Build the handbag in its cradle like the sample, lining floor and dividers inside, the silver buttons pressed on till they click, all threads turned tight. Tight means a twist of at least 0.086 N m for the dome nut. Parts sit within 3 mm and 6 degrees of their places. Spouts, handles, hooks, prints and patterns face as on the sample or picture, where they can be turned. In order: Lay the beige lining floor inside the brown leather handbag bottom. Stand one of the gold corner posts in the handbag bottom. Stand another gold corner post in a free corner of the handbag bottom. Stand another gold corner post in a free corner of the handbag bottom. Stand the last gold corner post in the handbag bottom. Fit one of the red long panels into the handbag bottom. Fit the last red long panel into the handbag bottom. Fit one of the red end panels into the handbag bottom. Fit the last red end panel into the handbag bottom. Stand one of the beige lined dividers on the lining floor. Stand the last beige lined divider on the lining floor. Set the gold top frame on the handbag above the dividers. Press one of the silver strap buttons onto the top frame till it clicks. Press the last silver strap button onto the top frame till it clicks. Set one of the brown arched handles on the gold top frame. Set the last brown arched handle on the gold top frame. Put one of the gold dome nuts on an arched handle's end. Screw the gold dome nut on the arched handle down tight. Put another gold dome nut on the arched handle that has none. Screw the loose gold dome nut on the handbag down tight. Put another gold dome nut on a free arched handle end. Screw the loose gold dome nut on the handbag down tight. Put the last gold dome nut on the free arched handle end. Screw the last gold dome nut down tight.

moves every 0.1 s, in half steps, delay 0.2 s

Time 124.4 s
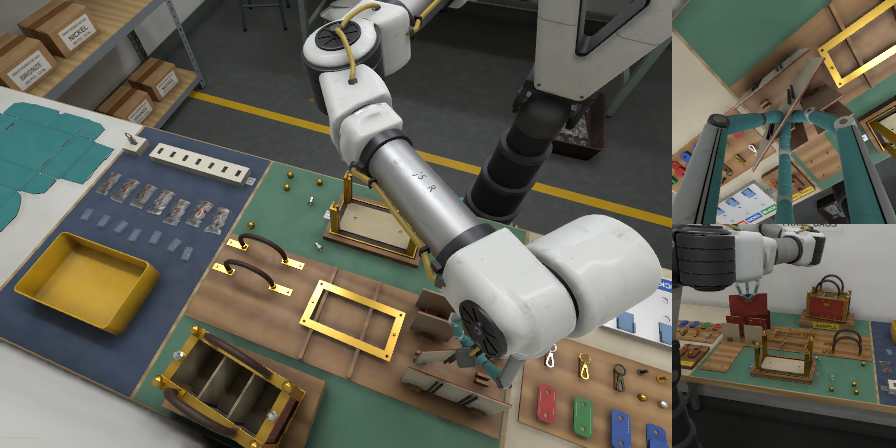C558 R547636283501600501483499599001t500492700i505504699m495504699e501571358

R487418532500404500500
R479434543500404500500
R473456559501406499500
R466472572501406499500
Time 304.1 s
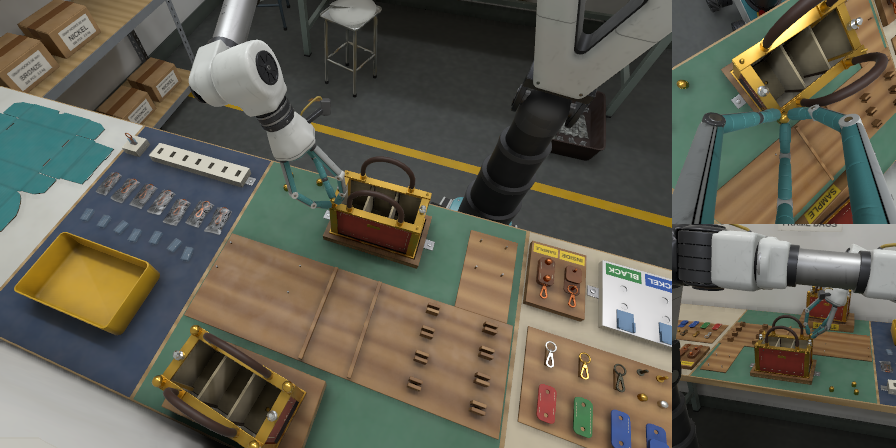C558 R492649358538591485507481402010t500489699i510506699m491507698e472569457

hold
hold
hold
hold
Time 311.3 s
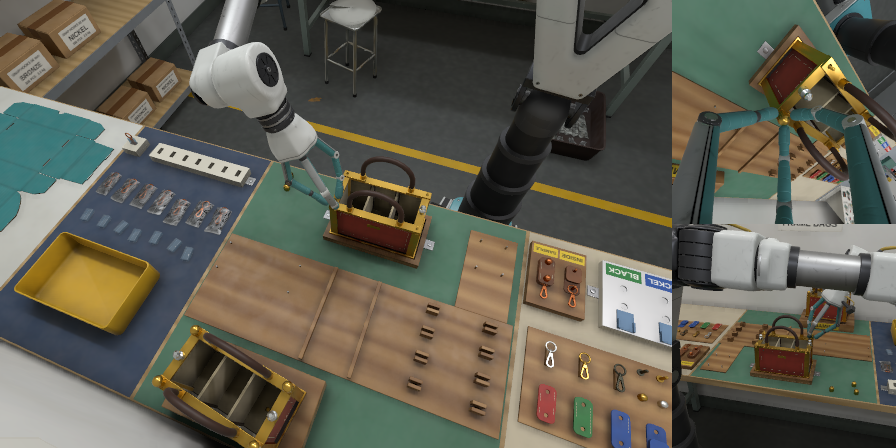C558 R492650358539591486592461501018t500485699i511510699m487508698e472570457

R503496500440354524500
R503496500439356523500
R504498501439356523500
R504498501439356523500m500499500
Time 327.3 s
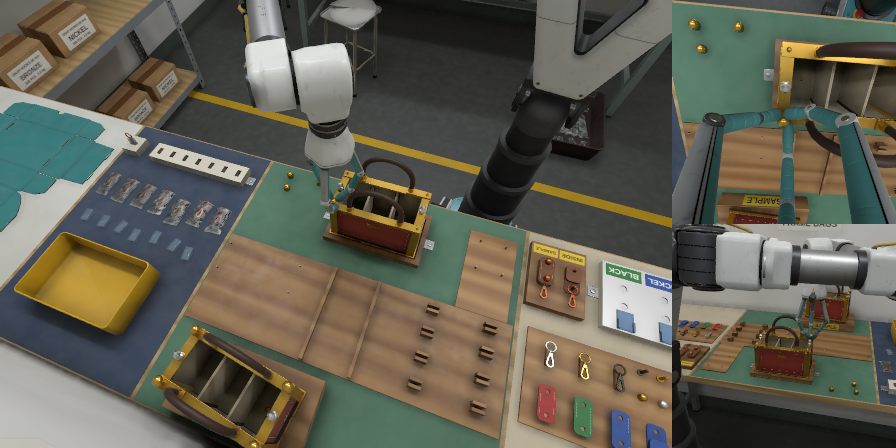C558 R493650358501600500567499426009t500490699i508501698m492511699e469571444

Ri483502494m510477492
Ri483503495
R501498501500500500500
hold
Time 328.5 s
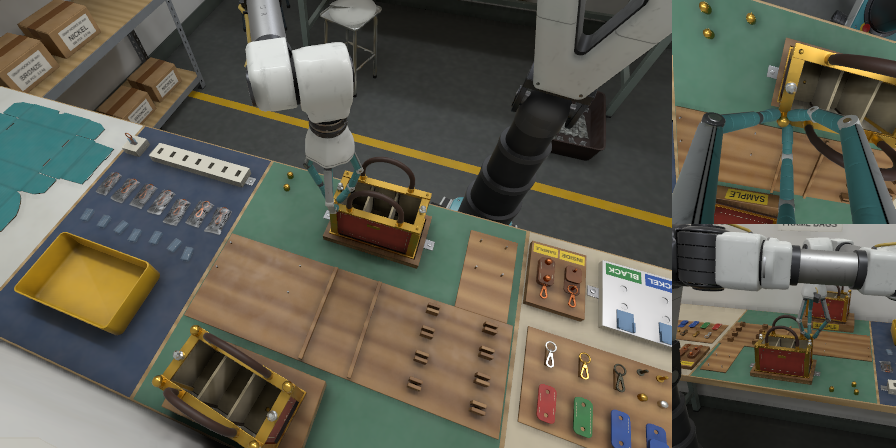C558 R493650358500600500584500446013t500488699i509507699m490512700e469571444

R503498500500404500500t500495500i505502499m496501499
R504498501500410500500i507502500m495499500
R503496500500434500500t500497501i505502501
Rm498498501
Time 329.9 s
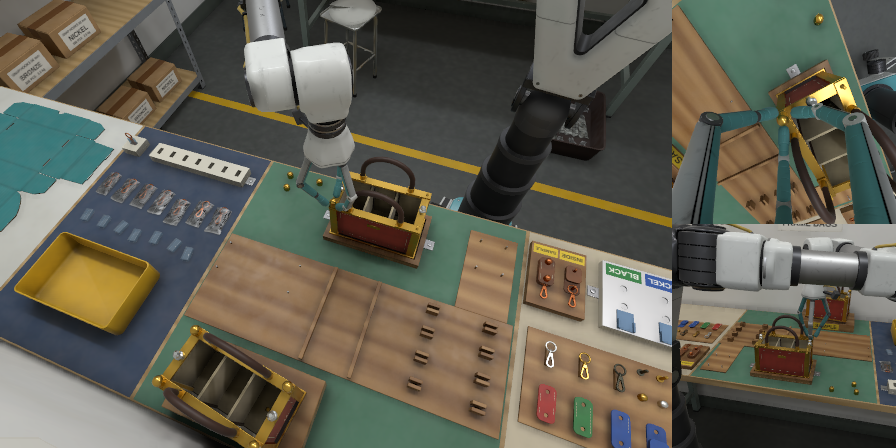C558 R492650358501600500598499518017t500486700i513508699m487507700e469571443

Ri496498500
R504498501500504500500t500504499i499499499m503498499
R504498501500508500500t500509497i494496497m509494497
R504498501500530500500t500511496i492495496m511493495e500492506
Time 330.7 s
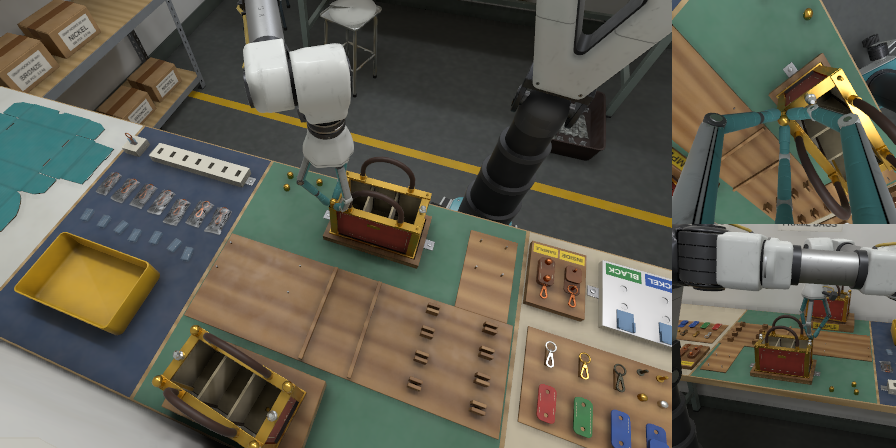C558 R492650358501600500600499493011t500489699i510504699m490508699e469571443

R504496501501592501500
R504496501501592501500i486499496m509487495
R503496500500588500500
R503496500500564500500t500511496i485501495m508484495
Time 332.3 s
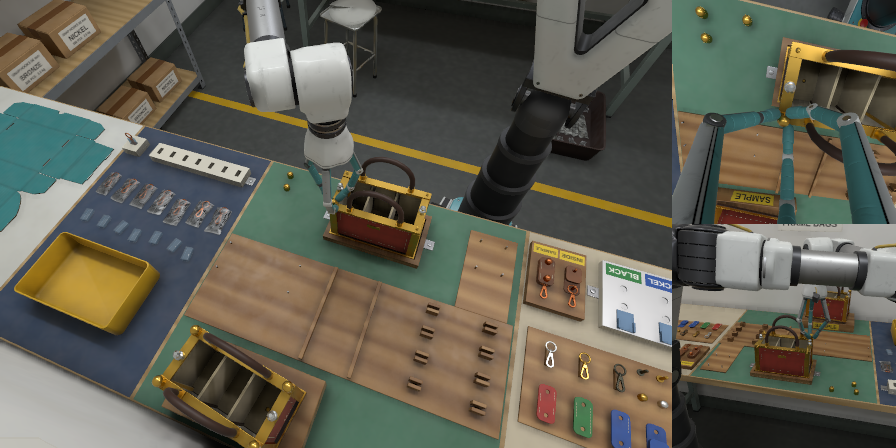C558 R492650358501600500585500447013t500488700i511503699m490512700e469571443

R503498500500404500500t500493500i505504500m495501500
R501498501500406500500i505505501m496499500
R501498501500422500500i503504501m497498500
R503498503500450500500m499498500
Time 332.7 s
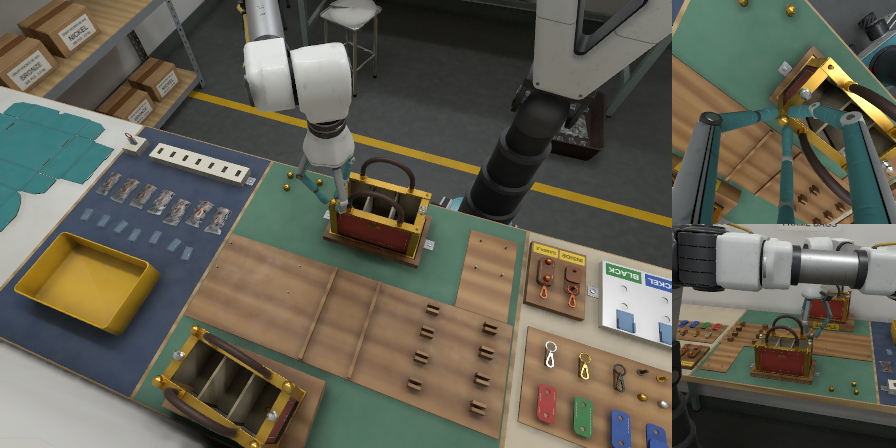C558 R492650358501600500599499490022t500483700i515506699m486513700e469571443

Ri500501500
Ri500501500m499499500
hold
hold
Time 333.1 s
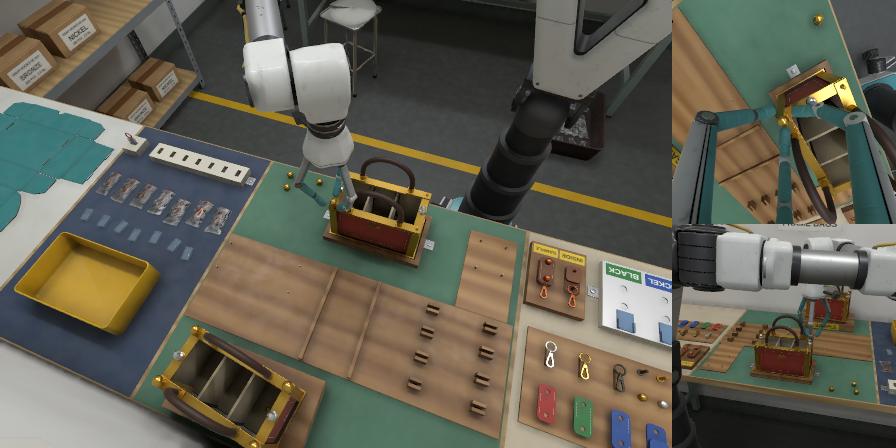C558 R492650358501600500598499518025t500481700i516509699m484510700e469571443

R503496500t500503500i498499500m503498500
R504496498t500506500i496498500m505497500
R504496498499502501500i496498500m505497500
Rt500506500i496498500m505497499
R503498500500504500500t500506500i496498500m502499499
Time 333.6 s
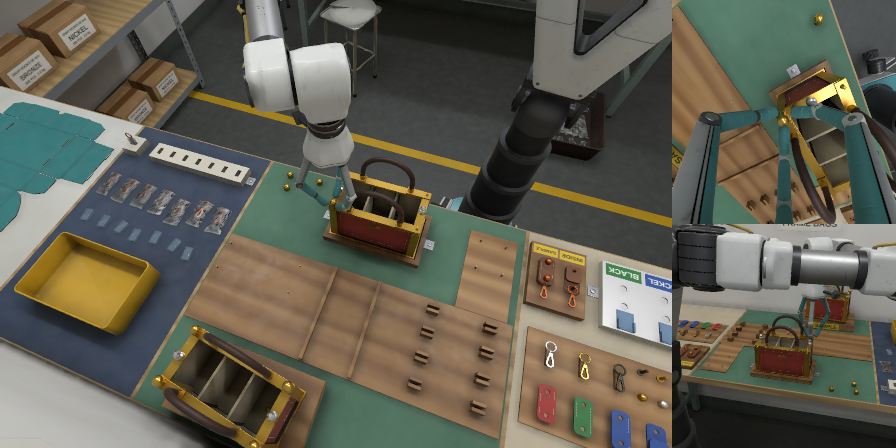C558 R492650358501600500598499518018t500485700i513508699m487508700e469571443

Rt500500499i496498500
R503498500500504500500t500505498i496497499m506495498
R503498500500508500500t500510496i491494496m513491495
R503498500500530500500t500512496i489494495m514491494
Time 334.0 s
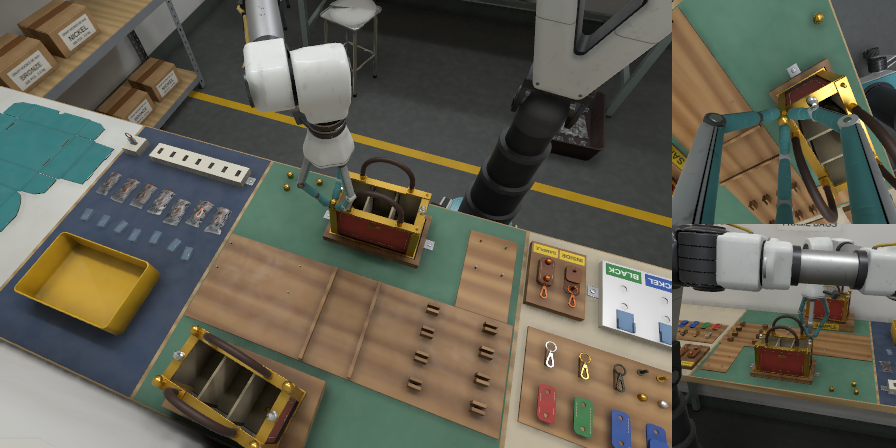C558 R492650358501600500599499516013t500487700i510506700m488508700e469571443

R503498503500556500500m513491495
R503496503501578501500m512490495
R503496503501588501500t500510497i488495495m510489495
R504496501500592500500m511488495
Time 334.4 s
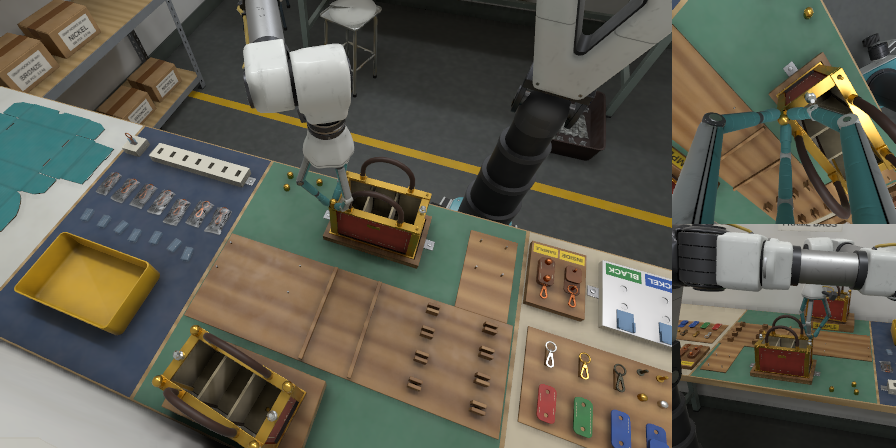C558 R492650358501600500600499498011t500488699i510505699m491508699e469571443

R503496500500592500500i488498496m511487495e500494506
R503496500500592500500
R503496500500588500500i486500496m508485495
R503496500500564500500i486502496m508483495
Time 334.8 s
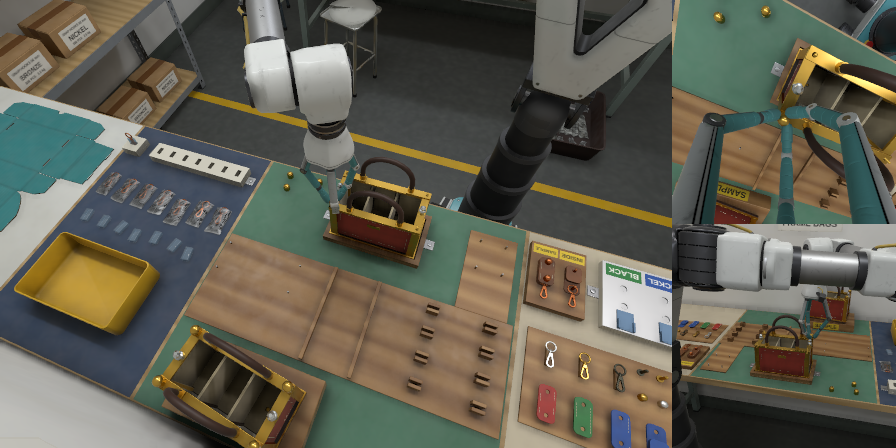C558 R492650358500600500587500451010t500489699i510502699m492510700e469572443

Rt500511496i484503495m508481494
Rt500512496i483503495m509479493
Rt500514495i481503494m511477492
Ri483501494m510476492
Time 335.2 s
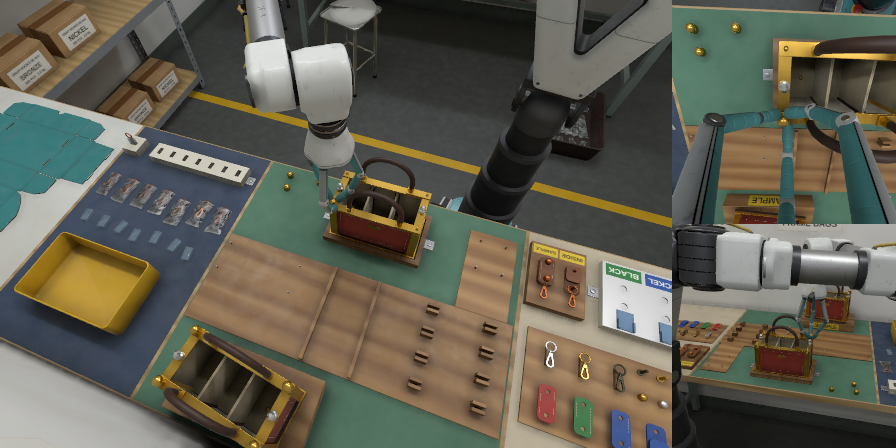C558 R493650358501600500566500425009t500489699i509502698m493510700e469571443

hold
R501498501i483502494
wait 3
R500496500501472501500t500512496i488498496m513485493
R497494500499442501500t500505498i495499498m505491497
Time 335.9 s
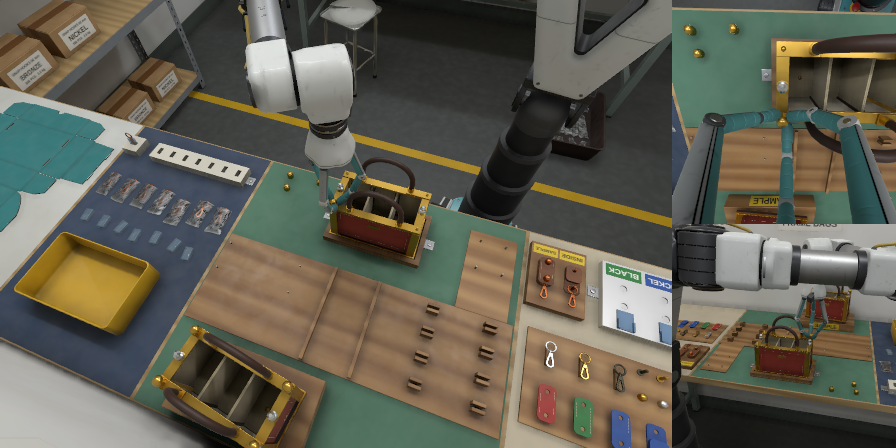C558 R493650358501600500565499424009t500489699i506507698m492510700e469571443

R499494499499418501500t500499500i500499500m499500500
R499496499499408501500t500499500i501500500
R500496500500404500500t500499500i501500500m499500500
R500498500501402501500t500498500i501500499m498500500
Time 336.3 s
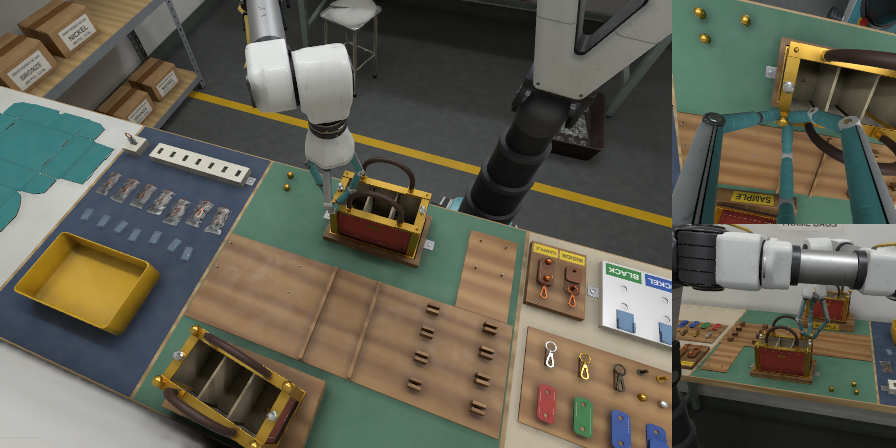C558 R493650358501600500581499441012t500488699i507508699m491510700e469571444

R501496501500404500500t500497500i502500499m497502500
R503498500500410500500t500495500i506500500m495501500
R504498501500434500500i507500501m495499500
R504498501
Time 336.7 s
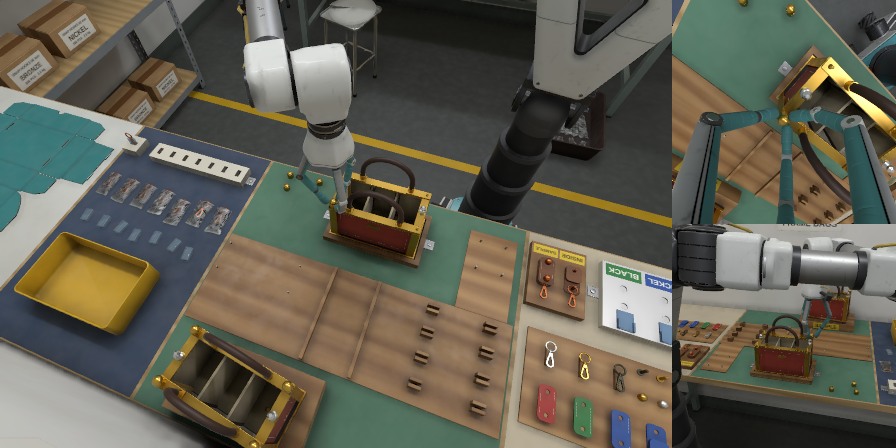C558 R492650358500600500600500496018t500484699i510509698m488512700e469571443

hold
Rm500499499
hold
hold
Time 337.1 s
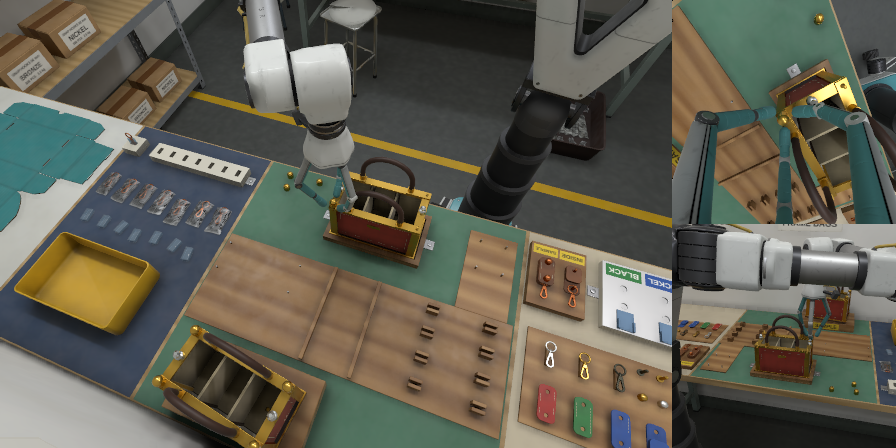C558 R492650358501600500598499518025t500481699i516509699m484510700e469572443

Rt500505500i496498500m504497500
R503498500500502500500
Rt500505500i496498500
R503498500500504500500t500505500i496498500m504498500
Rt500505500i497498500m499500500
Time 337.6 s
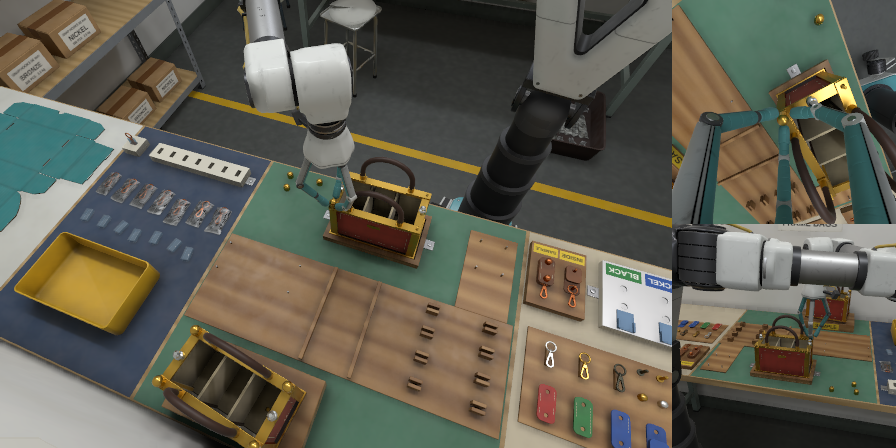C558 R492650358501600500598499518016t500486699i513508699m487507699e469572443

R503496503499504501500t500499500i496498500m499500500
Rt500504498i496498498m506496498
R504498501500508500500t500510496i491494496m513493496
R503498500500530500500t500512496i490494495m514492495e500492503
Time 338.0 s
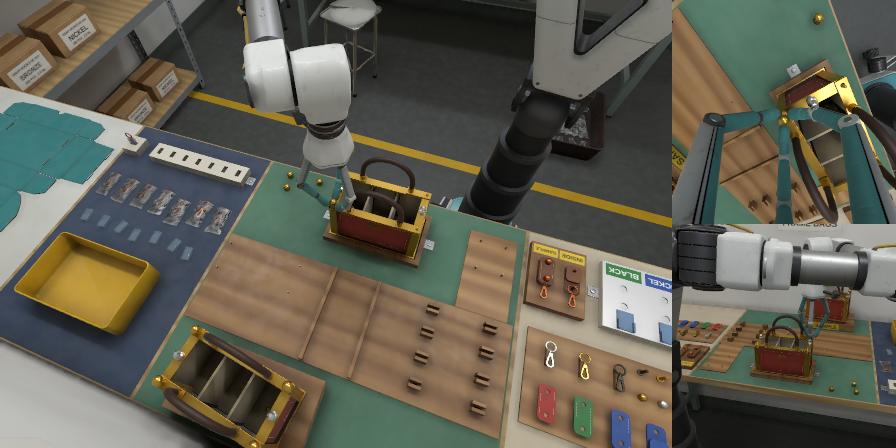C558 R492650358500600500599500516014t500487700i510506700m487508700e469572443

R503498500500556500500i490494496m512492495
R504496501500578500500t500510497
R504496501500588500500m510491496
R504496501500592500500i489496496
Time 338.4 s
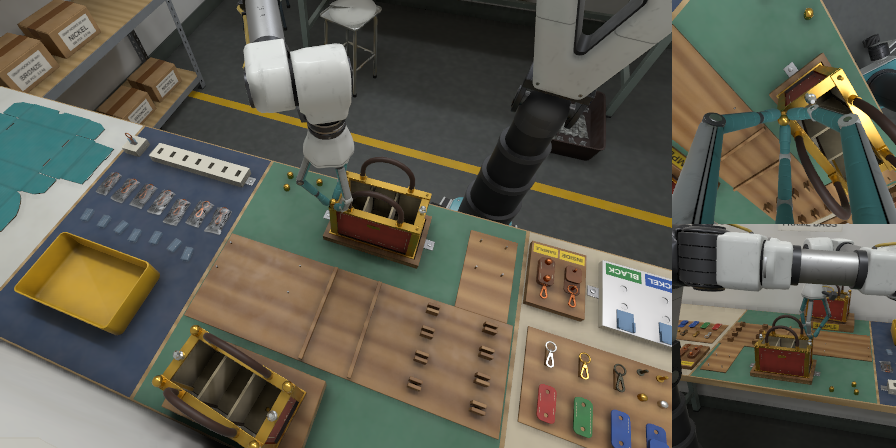C558 R492650358500600500600500498011t500489699i510505699m489508699e469571443

R503496500500592500500i488498496m510489495
R504496501500592500500m508487495
R503496500500586500500i487500496m507486495
R503496500500564500500
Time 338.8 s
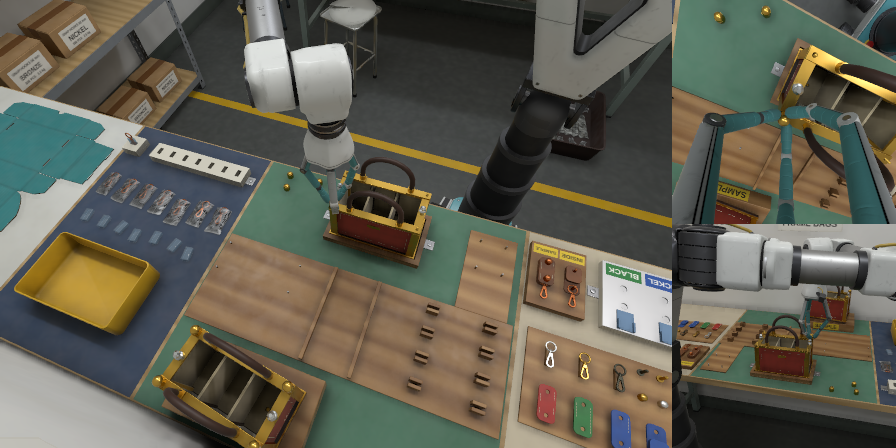C558 R492650358500600500584500445010t500489699i510502699m491510699e469571443

Rt500511496i485502495m508483494
Rt500512496i484502495m509480493
Rt500513495i482503495m510478492
Rm510477492
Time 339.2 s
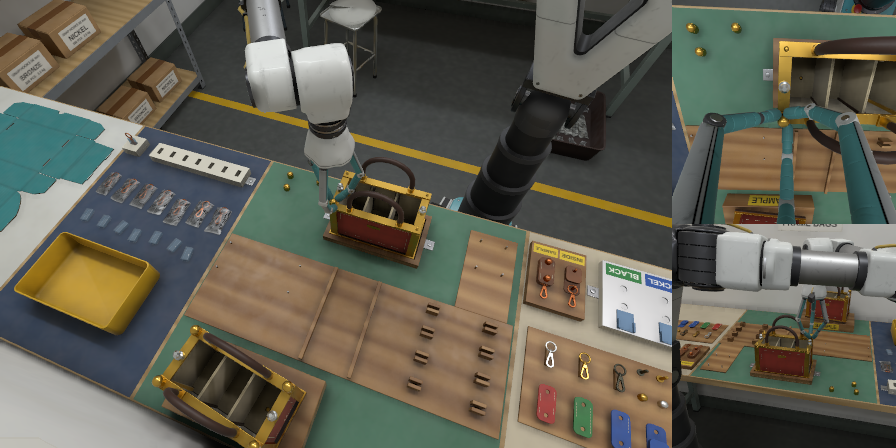C558 R493650358501600500566500425009t500490699i509500698m491511699e469572443

Ri483505495
R503498500
hold
hold
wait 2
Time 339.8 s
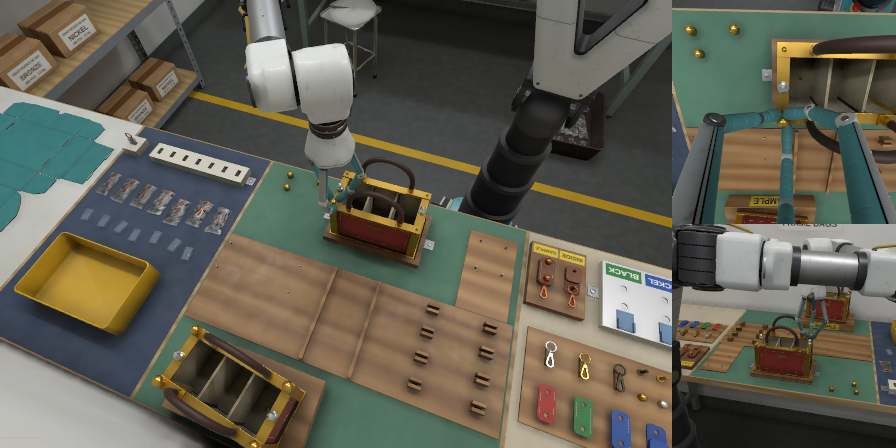C558 R493651358501600500565499424008t500490699i507501698m491510699e469572443

hold
R499496499500464500500t500506498i492501498m507490497
R497494497500426500500t500499500i500500501m500500501
R497494497499396501500i501500500m499500500
R499496499499388501500t500499499i501500499m499500499
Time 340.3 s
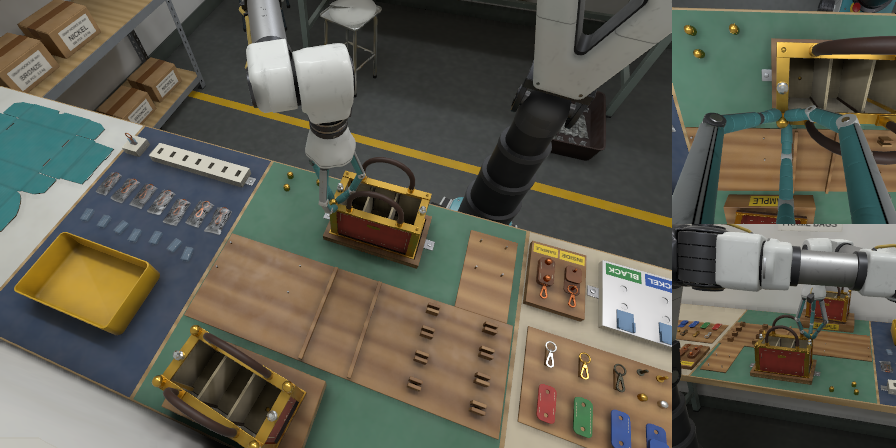C558 R493651358501600500567499426009t500489699i507503698m491510699e469572443

R500498500499416501500t500499500i500500499m498501499
Rt500498500i500500499m498501500
R503496500501480501500t500495500i504503500m496501500
Rt500495500i506504500m496499500
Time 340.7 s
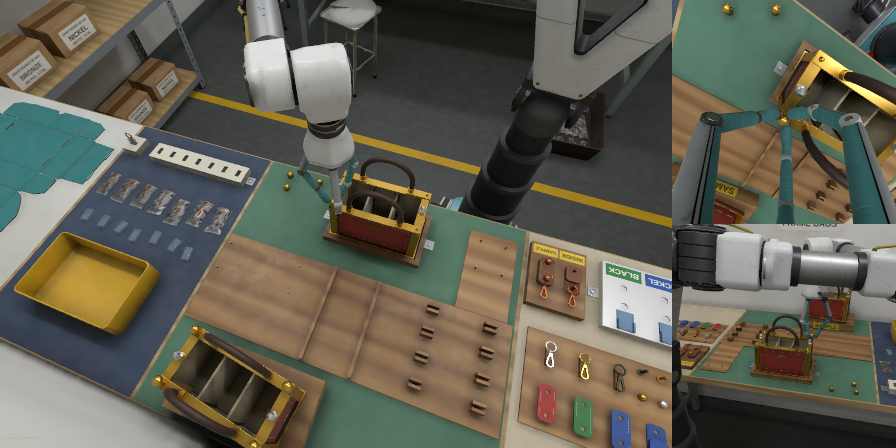C558 R492650358501600500596499472015t500487699i511505699m489511699e469572444

Ri505504501
R504498501500500500500t500499501i502502501
R503490503500498500500m500499500
R503474503500494500500m500499500
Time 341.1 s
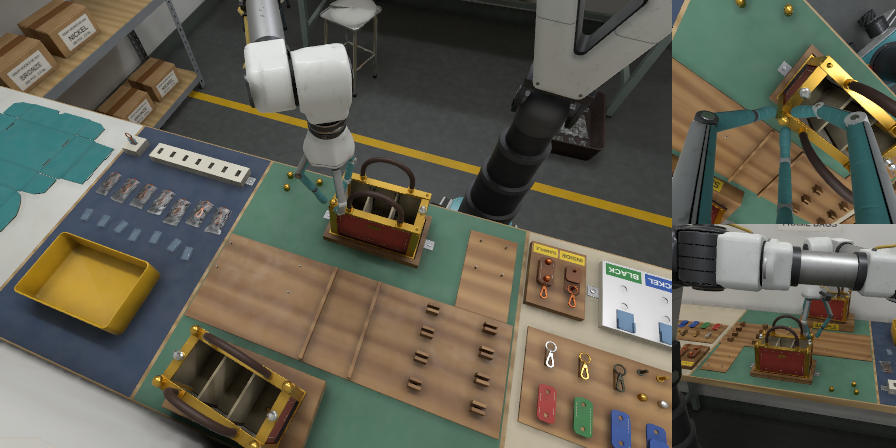C558 R492650358500600500598500481025t500482699i516509699m484510699e469572443

R499458510500480500500
R494452524500458500500
R487458547500436500500t500499500i501500500m499500500
R479470570500420500500
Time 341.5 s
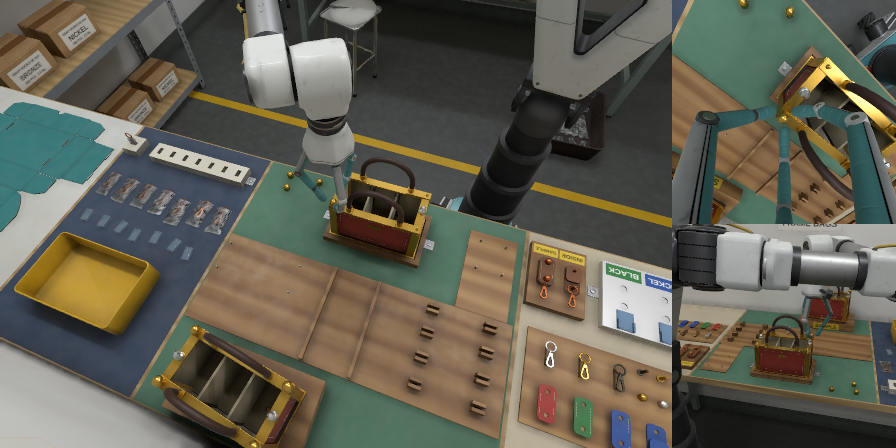C558 R492647358500600500599500484025t500481700i516510699m484510699e469571443

R473484589500412500500
R470500598500408500500
R470518598500406500500
R473534589500406500500
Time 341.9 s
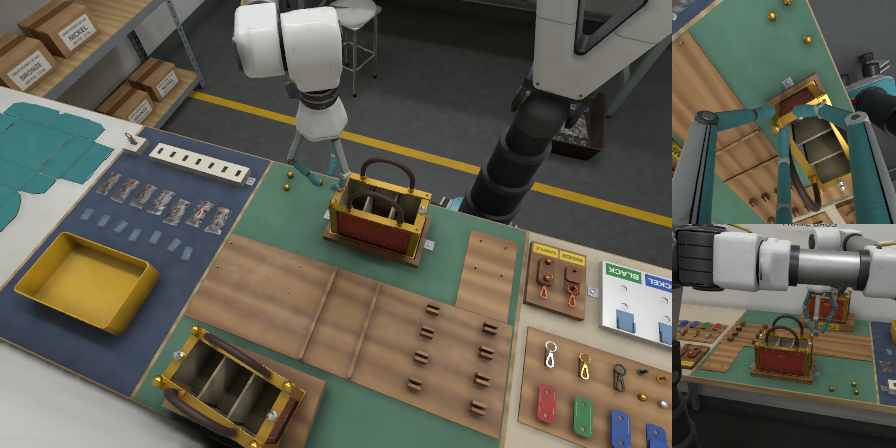C558 R488642369500600500596500528027t500480700i517510699m483510699e472567458

R476552576500406500500
R479568565500406500500
R484582553500406500500
R486594544500406500500
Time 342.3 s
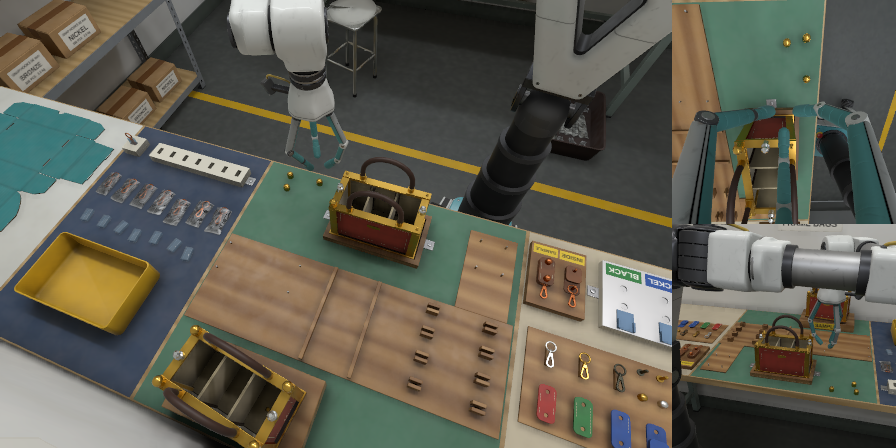C558 R484648383501600500569500572027t500480700i517510699m483510699e477565472

R490600537499408501500
R492600533499414501500
R494586527499426501500
R497568521500440500500
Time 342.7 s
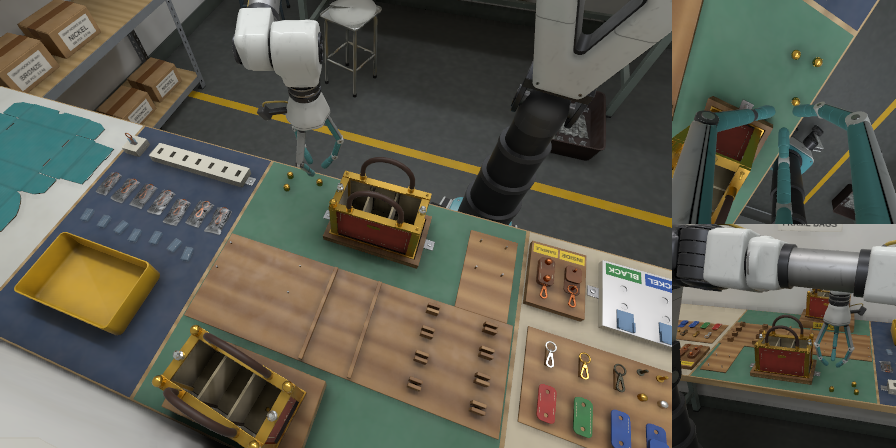C558 R481661390501600501531499595027t500480700i517510699m483510699e479564475

R498546514500458500500
R500524508
R502510504
hold
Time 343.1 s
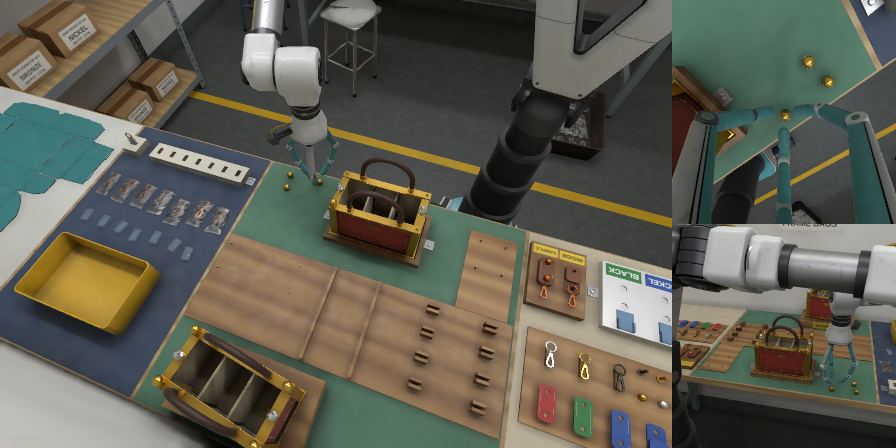C558 R480674394501600501493500600027t500480700i517510699m483510699e478565474

hold
hold
R512508505
R519520509
